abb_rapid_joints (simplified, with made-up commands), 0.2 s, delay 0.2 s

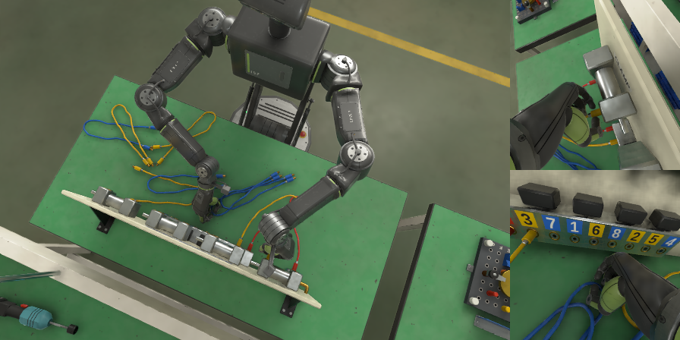R joints 80 22 -102 87 -143 55 -67, 593 -5 850, 12 41 -90, 96 -29 0, 3, tips 18 34 104, 19 60 105, 6 43 73, -10 41 65, -21 39 59. L joints 106 28 -102 60 -93 91 -44, 646 235 1042, 30 -38 -87, 11 -90 43, 8, tips 15 -31 106, 18 -63 108, 7 -45 63, -10 -43 57, -22 -41 51. Torso joints 401. Base. Camera 653 189 2110, -22 -9 -97, -39 92 0
T_ROB_R: MoveAbsJ [80.1,22.1,-101.6,87.5,-142.7,54.7,-67.0], v10, fine, tool0;
T_ROB_R: g_MoveTo 2.5;
T_ROB_R: Set_thumb [17.9,34.0,104.2];
T_ROB_R: Set_index [18.9,59.9,105.2];
T_ROB_R: Set_middle [6.0,43.2,72.6];
T_ROB_R: Set_ring [-9.7,40.5,65.0];
T_ROB_R: Set_little [-21.4,39.0,58.8];
T_ROB_L: MoveAbsJ [105.7,27.6,-101.6,60.1,-92.9,91.4,-44.5], v10, fine, tool0;
T_ROB_L: g_MoveTo 8.0;
T_ROB_L: Set_thumb [15.4,-30.7,106.3];
T_ROB_L: Set_index [18.1,-62.8,107.6];
T_ROB_L: Set_middle [6.5,-44.7,63.0];
T_ROB_L: Set_ring [-10.1,-43.0,56.5];
T_ROB_L: Set_little [-22.2,-41.3,51.0];
Set_torso [401.4];
Set_base [0.0,0.0,0.0];

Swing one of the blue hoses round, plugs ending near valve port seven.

T_ROB_R: MoveAbsJ [79.6,22.0,-101.8,87.2,-143.4,54.5,-66.6], v10, fine, tool0;
T_ROB_R: g_MoveTo 7.8;
T_ROB_R: Set_thumb [17.9,30.5,106.2];
T_ROB_R: Set_index [18.1,63.1,107.3];
T_ROB_R: Set_middle [6.0,43.7,74.6];
T_ROB_R: Set_ring [-9.8,40.5,66.0];
T_ROB_R: Set_little [-21.4,39.0,59.8];
T_ROB_L: MoveAbsJ [110.8,35.3,-100.0,72.6,-90.6,96.5,-40.0], v300, fine, tool0;
T_ROB_L: g_MoveTo 15.3;
T_ROB_L: Set_thumb [17.4,-25.9,106.6];
T_ROB_L: Set_index [17.1,-67.8,107.6];
T_ROB_L: Set_middle [6.5,-43.9,73.4];
T_ROB_L: Set_ring [-10.0,-39.6,64.5];
T_ROB_L: Set_little [-21.2,-39.3,56.0];
Set_base [0.2,0.0,0.0];
